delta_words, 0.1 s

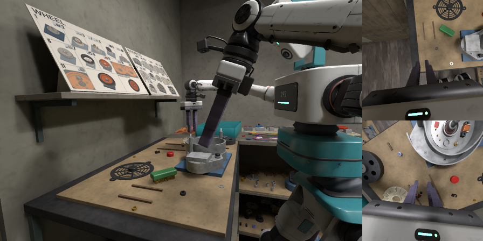R 60 170 988, 0 100 0, -82 0 -57, 30. L 55 90 385, -35 93 12, 31 0 95, 17. Base. Camera 1153, 0 11 99, 100 3 0

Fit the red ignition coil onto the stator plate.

R left 17 down 14 away 48 cw 13 L right 0 B500500500
